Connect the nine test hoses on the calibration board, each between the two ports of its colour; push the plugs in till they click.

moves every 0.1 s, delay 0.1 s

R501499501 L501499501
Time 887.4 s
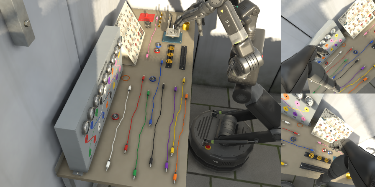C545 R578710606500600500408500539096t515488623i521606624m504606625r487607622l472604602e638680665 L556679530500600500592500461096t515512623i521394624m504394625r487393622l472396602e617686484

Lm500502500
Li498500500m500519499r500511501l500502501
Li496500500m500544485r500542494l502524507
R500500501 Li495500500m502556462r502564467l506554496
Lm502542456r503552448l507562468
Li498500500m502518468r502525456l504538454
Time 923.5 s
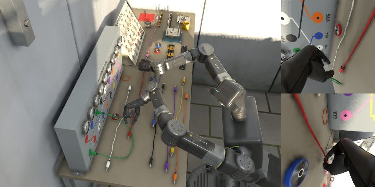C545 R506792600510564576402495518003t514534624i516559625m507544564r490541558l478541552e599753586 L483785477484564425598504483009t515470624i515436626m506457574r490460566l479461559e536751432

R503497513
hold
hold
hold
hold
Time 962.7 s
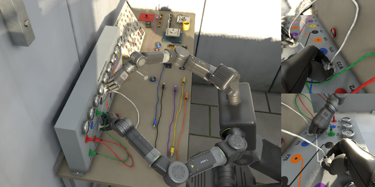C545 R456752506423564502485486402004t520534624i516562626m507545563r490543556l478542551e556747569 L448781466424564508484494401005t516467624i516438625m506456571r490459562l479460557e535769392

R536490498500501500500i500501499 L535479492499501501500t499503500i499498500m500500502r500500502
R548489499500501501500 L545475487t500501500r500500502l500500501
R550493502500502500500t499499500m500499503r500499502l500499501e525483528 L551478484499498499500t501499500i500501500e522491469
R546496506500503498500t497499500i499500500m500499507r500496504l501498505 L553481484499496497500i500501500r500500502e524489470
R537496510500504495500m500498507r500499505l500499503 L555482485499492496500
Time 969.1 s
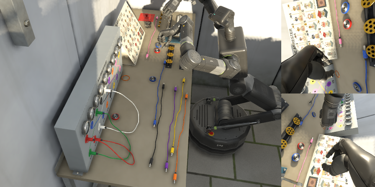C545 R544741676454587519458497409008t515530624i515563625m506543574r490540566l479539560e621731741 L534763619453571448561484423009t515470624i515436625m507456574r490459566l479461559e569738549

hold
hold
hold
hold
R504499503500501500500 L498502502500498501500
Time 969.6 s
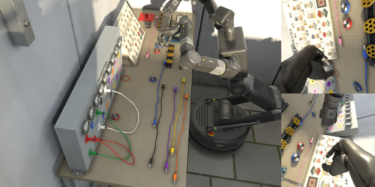C545 R544741676454587519458497409008t515530624i515563625m506543574r490540566l479539560e621732741 L534763619453571448561484423009t515470624i515436625m507456574r490459566l479461559e568738549

R507499509501502501500 L494505506500494502500
R513498519502504502500 L489511513500489504500
R518498527502505502500 L485515518501486505500
R521498533502506502500 L481518522501483506500
R522498534503507502500 L479519523501481507500
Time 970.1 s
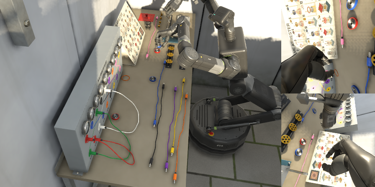C545 R549741684453585523453498412008t515530624i515563625m506543574r490540566l479539560e626733745 L529768624458569441573488433009t515470624i515436625m507456574r490459566l479461559e566739556

R522498532503507502500 L479520523500481507500e497498548
R521497529503506502500e519513514 L478521523500481507500e501497548
R516498524502505502500e513513511 L478519522501481508500
R512499517502504501500 L478520522501481507500
R507499510 L478519521501482507500
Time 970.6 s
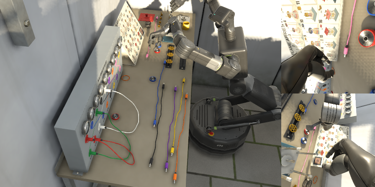C545 R558741699453583531444499417008t515530624i515563625m506543574r490540566l479539560e636739753 L519777636471565430592497460009t515470624i515436625m507456574r490459566l479461559e565739579

R506498506501502500500 L480517519501483506500e500527547
R504498504 L486513514500487505500e501526536
R503498502 L491509509500491503500
L496503504
hold
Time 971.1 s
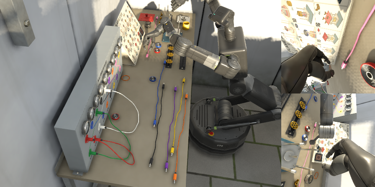C545 R560740702453582533442500418008t515530624i515563625m506543574r490540566l479539560e639741754 L511784643483564425598504482009t515470624i515436625m507456574r490459566l479461559e565749598

hold
hold
L501499499500500501500
hold
L501504499
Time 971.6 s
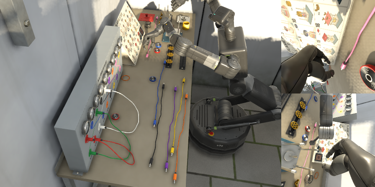C545 R560740702454582533442500418008t515530624i515563625m506543574r490540566l479539560e639741754 L511785643483564425598505482009t515470624i515436625m507456574r490459566l479461559e566750599

L501510499e497511500
L502519498e494520498
L502525498501500500500
L502524498
L501519499
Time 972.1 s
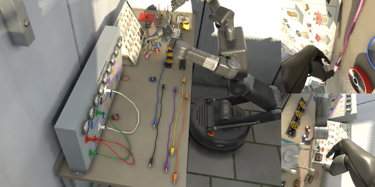C545 R560740702454582533442500418008t515530624i515563625m506543574r490540566l479539560e639741754 L511793643483564425598506482009t515470624i515436625m507456574r490459566l479461559e564756598

L502513499
L501507499
hold
hold
hold
L500499498t502496500i501505500
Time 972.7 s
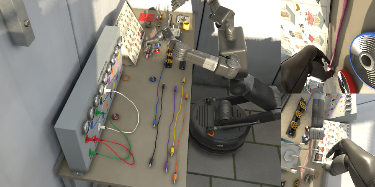C545 R560740702453582533442500418008t515530624i515563625m506543574r490540566l479539560e639741754 L512797644483564425598506482009t513470624i515436625m507456574r490459566l479461559e563759598

hold
L501498498t502495500i501505500
Lt502495500i501505500
Lt502496499i501505499
Lt502491497i501510496m500500497r500500498l500500498
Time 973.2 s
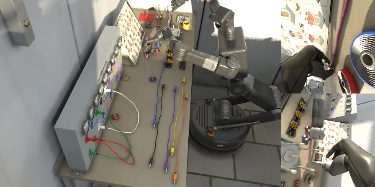C545 R560740702454582533442500418008t515530624i515563625m506543574r490540566l479539560e639741754 L512797643483564425598506482004t514467625i516440626m507456574r490459566l479461559e563759598

Lt502492497i501509496r500500497l501500497
Lt501493498i500506498m500500497
Lm500500497r500500497l501499497
L500497498t502490497i502509497m500500497r500500497
L500493497t502488496i502512496m500500497l500500498
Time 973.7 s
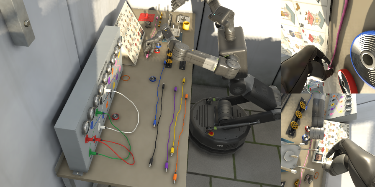C545 R560740702454582533442500418008t515530624i515563625m506543574r490540566l479539560e639741754 L512797643483564425598506482003t514467624i516441625m507456570r490459562l479460556e563759598

L500489493t502487496i502513496m500500497r500500497l500500498
L499485488m500500497l500500498
L499485485m500500497r499499497l500499498
L498488485
L500494489t501487496m500500497l500499498
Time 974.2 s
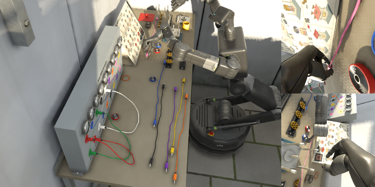C545 R560740702453582533442500418008t515530624i515563625m506543574r490540566l479539560e639741754 L511792639483564426598506482002t514466624i516442626m507456566r490459558l479459553e562756594

R501499499 L500497494r500499498
hold
hold
L501499499
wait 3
L501499498
hold
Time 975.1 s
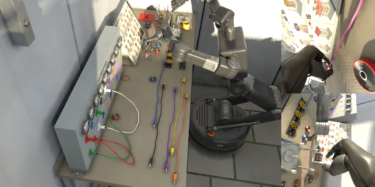C545 R560740702454582533442500418008t515530624i515563625m506543574r490540566l479539560e639741754 L510791637483564425598506482002t514466624i516442626m507456563r490458556l478459551e562756592

hold
hold
hold
B500506500
B500515500
B500527500
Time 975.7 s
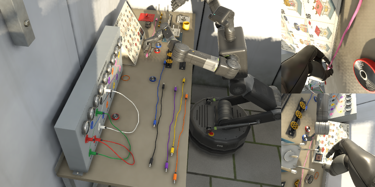C545 R560741702453582532442500418008t515530624i515563625m506543574r490540566l479539560e639741753 L510791636483564425598506482002t514466624i516442626m507456563r490458556l478459551e562756591

B500538501
B500548501
L500499497 B500556501
B500562500
B500567500
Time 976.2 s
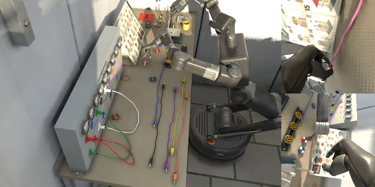C545 R556740678453582533443500418008t515530624i515563625m506543574r490540566l479539560e634740733 L506791612483564425598506483002t514466624i516442626m507456563r490458556l478459551e558756570

B500569501
B500569501
B501568501
B501564500
B500560501
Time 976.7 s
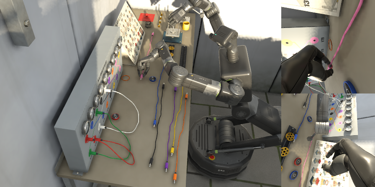C545 R550740642453582533443500418008t515530624i515563625m506543574r490540566l479539560e628741698 L500791577483565425598506483002t514466624i516442626m507456563r490458556l478459551e552756535

B500552501
B500544501
B500534500
B500523500
B500512500
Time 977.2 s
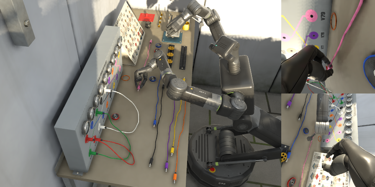C545 R545740618453582533443500418008t515530624i515563625m506543574r490540566l479539560e624741672 L496791553483565426598506483002t514466624i516442626m507456563r490458556l478459551e548756510

R501499502500500501500
hold
R502499500
hold
hold
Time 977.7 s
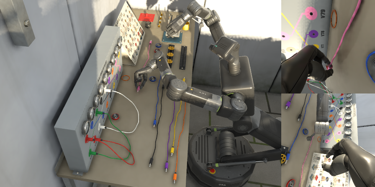C545 R545740618453582533443500418008t515530624i515563625m506543574r490540566l479539560e623741670 L496791552483564425598506483002t514466624i516442626m507456563r490458556l478459551e547756507

hold
hold
R501499500
hold
Lt501488496i503513495m500499499r500499500l500499500
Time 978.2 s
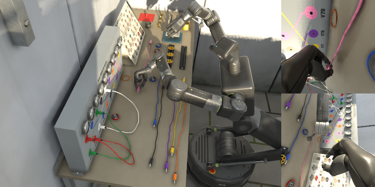C545 R545740617453582533443500418008t515530624i515563625m506543574r490540566l479539560e623741670 L495791551483564425598506483002t514466624i516442626m507456563r490458556l478459551e547756507

hold
R499501500500502500500 L501499497
R497504502501504501500 L500499495
R492511506502508501500 L499499490
R487517510503513502500 L498499486
